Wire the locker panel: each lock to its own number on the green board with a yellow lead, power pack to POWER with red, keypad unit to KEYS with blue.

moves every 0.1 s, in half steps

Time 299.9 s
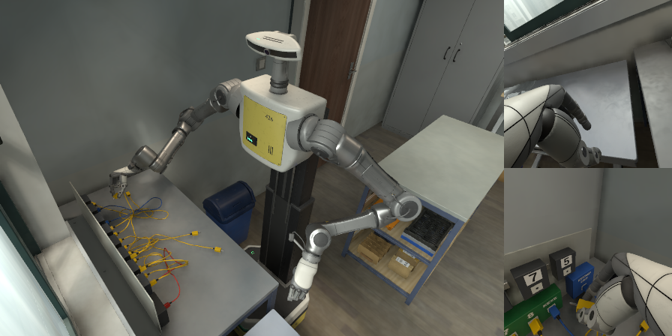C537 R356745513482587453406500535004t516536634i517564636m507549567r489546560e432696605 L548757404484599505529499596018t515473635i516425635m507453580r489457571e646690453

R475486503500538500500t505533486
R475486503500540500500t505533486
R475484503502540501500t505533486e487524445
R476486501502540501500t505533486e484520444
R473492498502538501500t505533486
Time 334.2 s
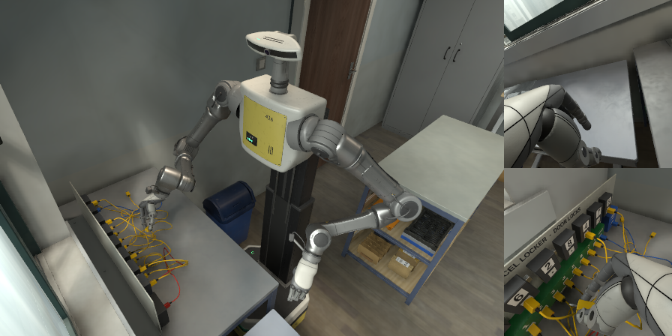C537 R407740461502582442421537549004t516536634i519563636m507549567r489547560e431714561 L548757404484599506529499596018t515473635i516425635m507453580r489457571e646690453

R454502497496538494500t506531487i506470485e506508464
R455508493496536494500t505526491i505474489e507508460
R453530483497526497500t505529489i505472487e506504464
R455550473498516499500t506532486i507469484e503500467
R460546471t506534485i507467483e495496470
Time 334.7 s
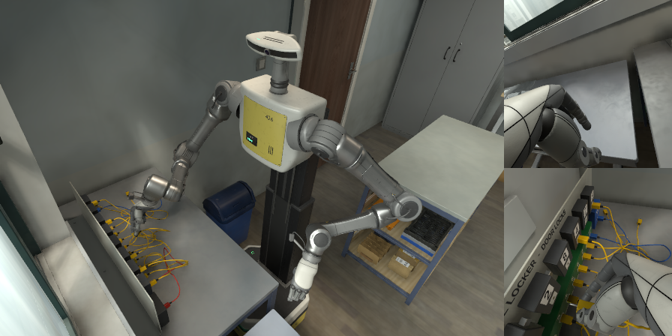C537 R393746457488580441441542569004t516536634i517563636m507549568r489547560e432715552 L548757404484599506529499596018t515473635i516425635m507453580r489457571e646690453

R469528475t506534485
R482510486499500502500t506534485
Rt506534485
R501498503t506531487i506470485
Rt504523492i504478491m500500499
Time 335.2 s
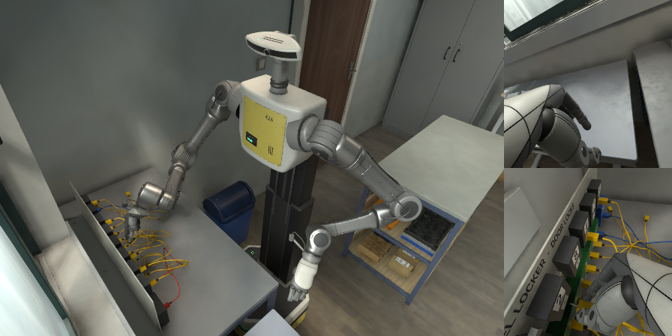C537 R388750453487580441442542570004t516535634i517563636m507549568r489547560e431714548 L548757404484599506529499596018t515473635i516425635m507453580r489457571e646690453

Rt504516495i503484494r500500499
R498500499500498500500t504516495
R495500496500496500500
R493498495497494501500t504516495r500500501
R493498497497494501500
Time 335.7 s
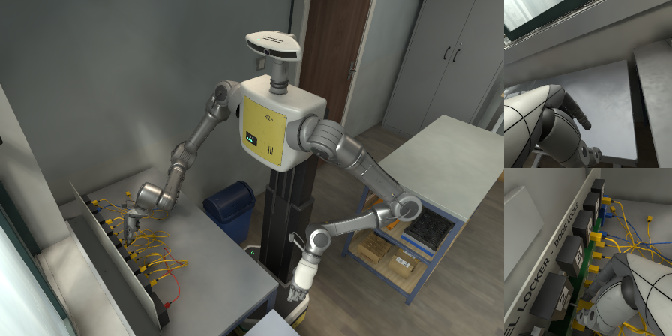C537 R387750452488579440440542568005t516535634i518563636m507549567r489547559e430714548 L548757404484599506529499596018t515473635i516425635m507453580r489457571e646690453

R494498500
R494498498
R494498498
R494498498
Rt504520493i503480492m500500501
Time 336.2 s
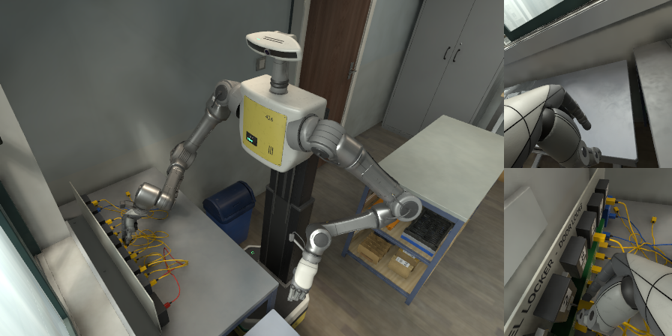C537 R386750451489579440439542567005t516535634i517563636m507549567r489547560e430713548 L548757404484599506529499596018t515473635i516425635m507453580r489457571e646690453

Rt505523492i504477491
Rt505526490i505474488
Rt505528489i502469485
Rt506530487i501466482
Rt506529488i505470485
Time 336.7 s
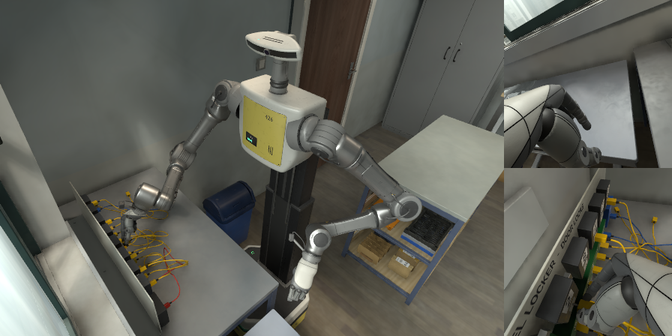C537 R386750451489579440439542567004t516536634i517563636m507549568r489547560e429713547 L548757404484599506529499596018t515473635i516425635m507453580r489457571e646690453

Rt505521493i504478491m500500499r500500499
Rt505515495i503483494
Rt505515495
R502498501t505516495
Rt505516495r500500501
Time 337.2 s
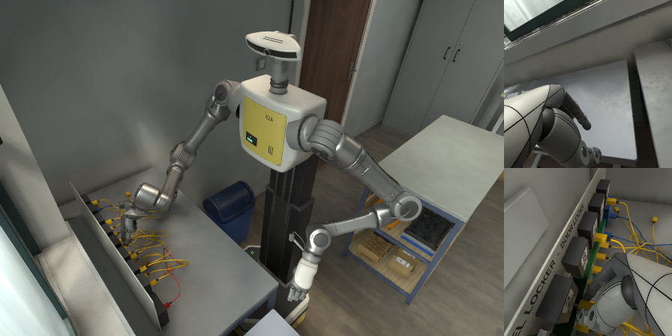C537 R386750451489579440439542567005t516535634i517564636m508549567r489547559e429713547 L548757404484599506529499596018t515473635i516425635m507453580r489457571e646690453

R500498500t505517495m499500501
R496500499t505517495i503482493
R492500493t505517495
R489500489t505521493i503478491
R486500488t506525491i504475489
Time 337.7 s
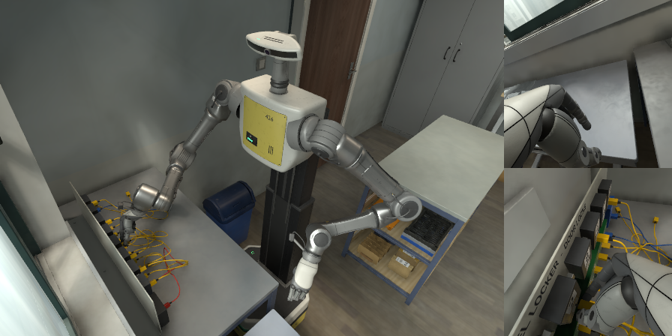C537 R385750450489579440439542567005t516535634i517563636m507549568r489547560e429713546 L548757404484599505529499596018t515473635i516425635m507453580r489457571e646690453

R486500488t506528489i505472487
R486500486t506532487i506469485
R489502489t507535485i507466483
R492500493t505536483i507465481
R497500497t504537483e493496501
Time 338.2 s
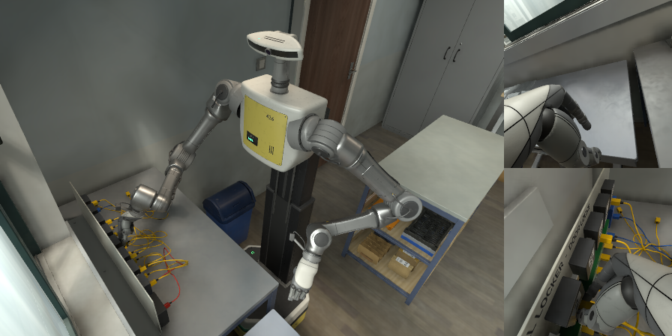C537 R383750449489579440439542567004t516536634i517563635m507549568r489547560e429712544 L549757404484598505529500596018t515473635i516425635m507453580r489457571e646690453

R500498500t504536483e495498507
Rt504536483
Rt504536483
Rt504536483
R498498499t504536483
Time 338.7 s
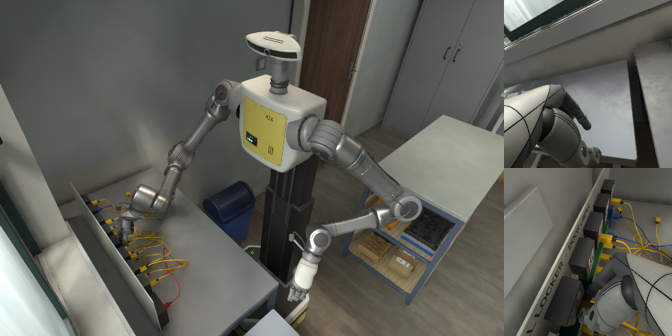C537 R384750449489579440439542567004t516536634i517563636m507549568r489547560e428712545 L548757404484599506529499596018t515473635i516425635m507453580r489457571e646690453

R500498500t503526490i505474489 L500498500500498500500
R501498503t500508498i501492498 L500492489501490503500
R503498503t500499500i500501500 L498486478500480506500
L498482467499470508500
R504494506 L499478461499464508500
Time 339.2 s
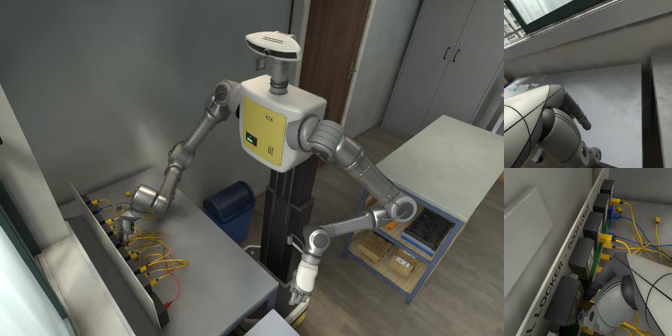C537 R384750449489579440439542567007t516534634i517566636m507549568r489547560e428712545 L548754398479598503512500599018t515473635i516425635m507453580r489457571e644694455

R507472516503500503500t500499500i500500499 L499476459499462508500
R514452529506498507500t500497499i500502499 L497476458499462508500e464540503
R526448553510488506500t499494500i499506499m500500502r500498503 L497478458498462510500e461540500
R539458576516480504500t499493500i499508500m500498507r500499505 L497478458496462509500
R547470592520472504500t499496500m500499505r500499506e489488582 L497476460495462507500
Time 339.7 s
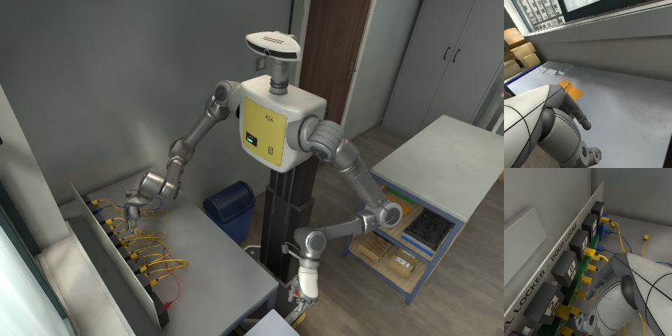C537 R390740461491583446431534564016t515528634i516573635m507547572r489545564e427712554 L547748386471595493478501598018t515473635i516425635m507453580r489457571e635704457

R550478595520470504500m500499507r500499506e488482590 L495474459495462507500
R549484597520468504500m500500506r500499505e491478593 L495476459495462507500
R552490596520468504500m500500505r500499504e497476594 L496480462495464507500
R554498597520468504500r500499502e501470595 L498482467495470507500
R556508598519468506500m500500502e506468597 L499486476496480505500
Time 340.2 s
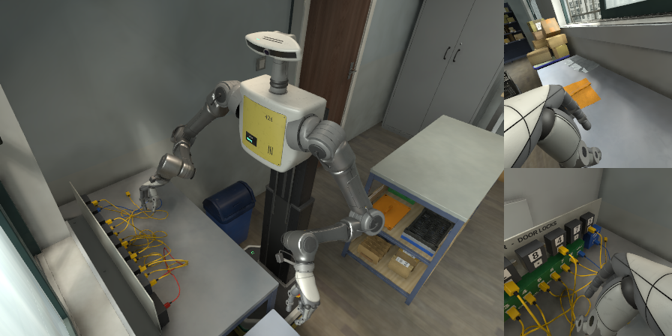C537 R404738487500592460414520546017t515527634i516575635m507547579r489544571e425706578 L545743375468593480450501586018t515473635i516425635m507453580r489457571e621714456

R554520597519468506500e511466597 L500492489497490501500
R552530596519470507500e516462595 L501498498498496499500
R552538592518472509500e521460588
R552542590518472509500e523460582
R549544587516474509500e525460577
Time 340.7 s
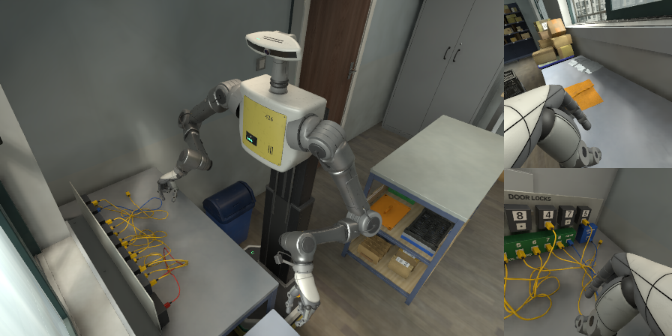C537 R417747511501597476403507524017t515527634i516575635m507546580r489544571e430696602 L545743374469593479447502585018t515473635i516425635m507453580r489457571e619716456

R547542581514476508500e526460571 L502498501
R540534568510480508500e522466554
R530524549509486506500
R516512526
R505504509502498501500
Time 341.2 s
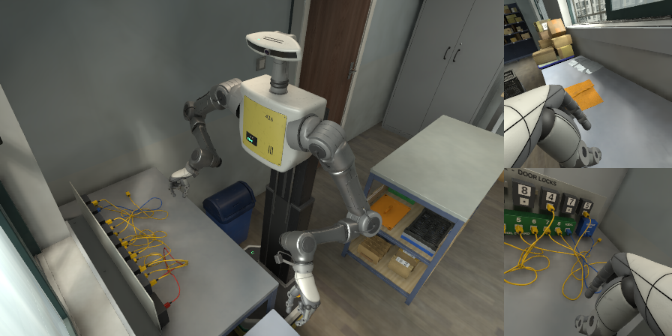C537 R425754525498599483401500512017t515527634i516575635m507546580r489543571e435689615 L545742375469593478447502585018t515473635i516425635m507453580r489457571e619716455

hold
hold
hold
B500499496
B500499490
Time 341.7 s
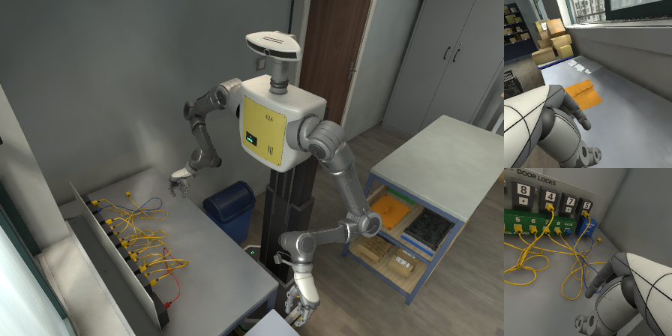C537 R424754525498599483401500512017t515527634i516575635m507546580r489543571e435689615 L545742374469593479448502585018t515473635i516425635m507453580r489457571e618716455

B501498482
B501497476
B502495469
B502494462
B502494455
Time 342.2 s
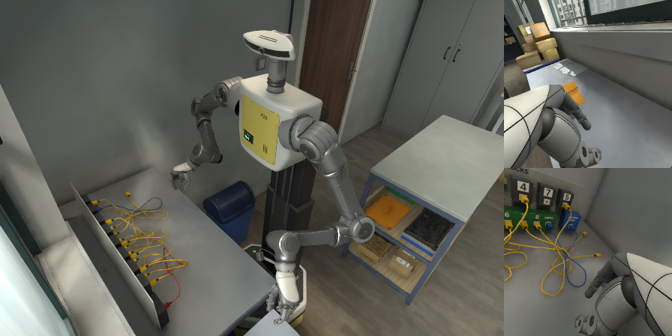C537 R423754539496599483403500523017t515527634i516575635m507546580r489543571e443689626 L526742376467593482457502590018t515473635i516425635m507453580r489457571e610716449

B502493449
R502498501 B502492444
B502491438
B502491433
B503490429
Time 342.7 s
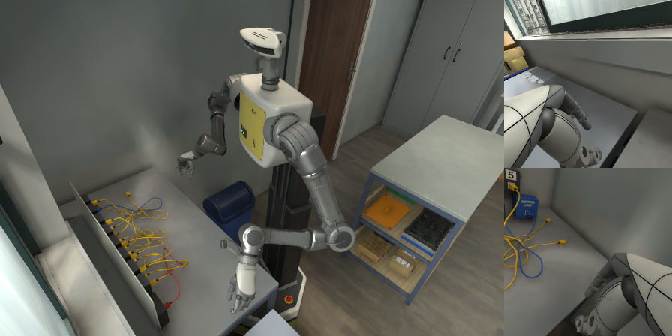C537 R426754567493599485410500544017t515527634i516575635m507546580r489543571e463689646 L491742385464593490478502598018t515473635i516425635m507453580r489457571e589716438

B503490425
B503489422
B503489418
B503488416
B503488414
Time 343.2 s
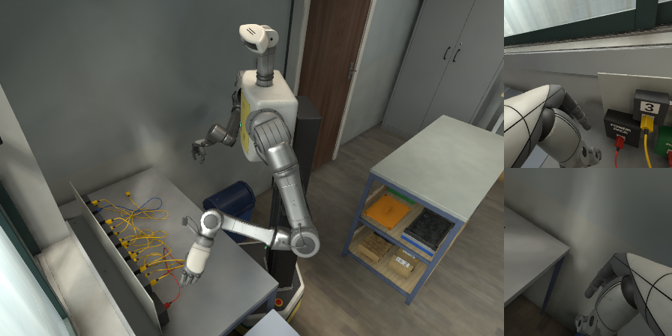C537 R437754598489599487425500566017t515527634i516575635m507546580r489544571e497689666 L452742406463593500505502600018t515473635i516425635m507453580r489457571e558716431

B503488413
B503488413
B503488412
B503488413
B503488414
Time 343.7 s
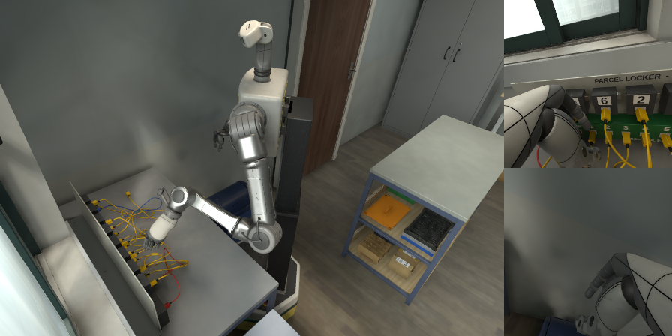C537 R464754633485599491452500588017t515527634i516575635m507546580r489543571e539689676 L411742447465593513539502592018t515473635i516425635m507453580r489457571e523716433

B504488416
B504488418
B503489421
B502490424
B502490428
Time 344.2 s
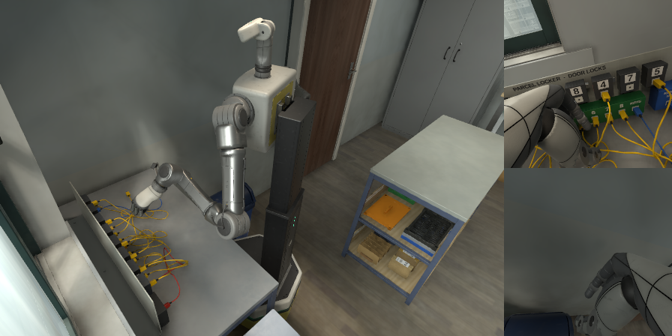C537 R491754652483599496477500597017t515527634i516575635m507546580r489544571e579689673 L392742487469593521562502579018t515473635i516425635m507453580r489457571e493716446

B503490432
B503491437
B502492442
B502493448
B502494454
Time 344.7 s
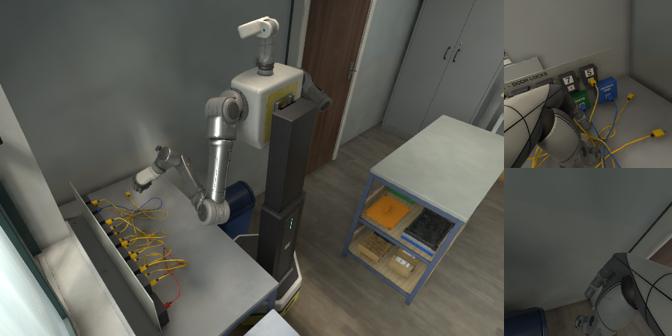C537 R519754663483599500500500600017t515527634i516575635m507546580r489544571e608689663 L384742526475593528579502562018t515473635i516425635m507453580r489457571e473716461

B502495461
B501495467
B501496474
B501497481
B501499488
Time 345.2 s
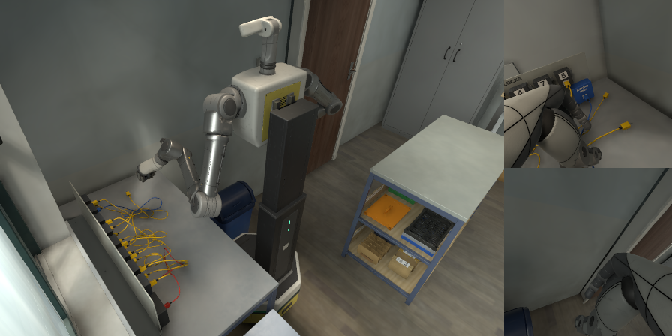C537 R532754665483599502510500599017t515527634i516575635m507546580r489543571e622689656 L383742543478593530584502554018t515473635i516425635m507453580r489457571e465716470

hold
hold
hold
hold
hold
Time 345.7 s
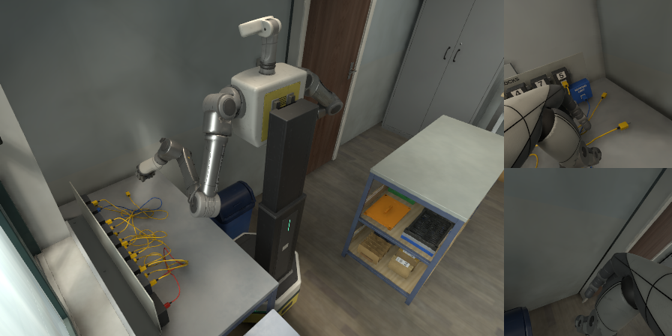C537 R532754665483599502511500599017t515527634i516575635m507546580r489543571e622689655 L383742543478593531585502553018t515473635i516425635m507453580r489457571e464716470

L478506496502492501500
L453516494503482503500
L428524493504472506500
L413528491506468507500e463522554
L406530488506466507500e455518558
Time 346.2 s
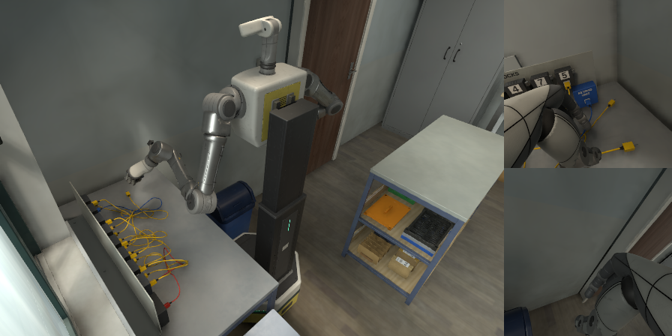C537 R532754665483599502511500599017t515527634i516575635m507546580r489543571e622689655 L366748541469591529572502569018t515473635i516425635m507453580r489457571e459720479

L404530487505464509500e451516562
L406530488504462510500e449514568
L407532491503462510500e446510571
L405530490503464510500e441506573
L403530489503464510500e436500574
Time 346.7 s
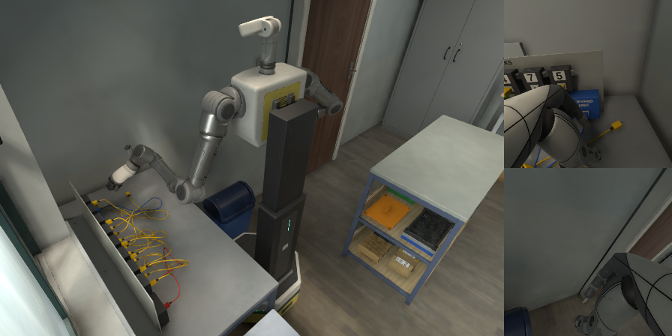C537 R532754665483599502511500599017t515527634i516575635m507546580r489543571e623689655 L343755539456587521548504587018t515473635i516425635m507453580r489457571e445723496

L403530489503464510500e433492576
L405532490503464510500e427484581
L414540494501468509500e430478578
L429548493499472508500e437476572
L459550494500482506500
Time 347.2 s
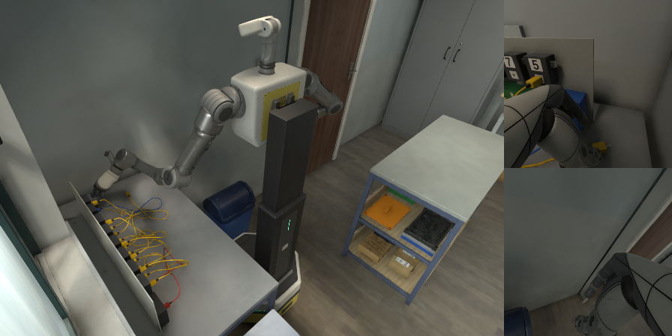C537 R532754665483599502511500599017t515527634i516575635m507546580r489543571e623689655 L319766536445584507521505598018t515473635i516425635m507453580r489457571e428719515

L486546497
L501528496
hold
L503500499
hold
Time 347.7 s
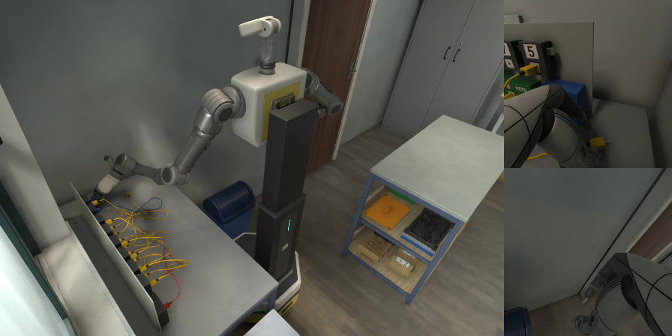C537 R532754665483599502511500599017t515527634i516575635m507546580r489543571e623689655 L317772536444583506517505598018t515473635i516425635m507453580r489457571e426718519

L498502499t500498500
L487520495t500495499i500502500
L476538490t501488497i501510498m500500498r500500498
L476544490t500501500i500501500m499500500r500500501
L483536493500502500500t499504501m500500501r500500501
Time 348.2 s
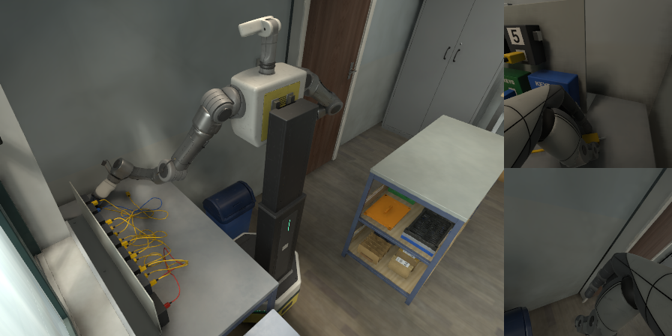C537 R532754665483599502511500599017t515527634i516575635m507546580r489543571e623689655 L313780535444583505517505598010t516468634i517430635m507453580r489457571e422715523

L494520498
L501504498
hold
Lt500503500
Lt500499500
Lt501496500i500504500
Lt500497500
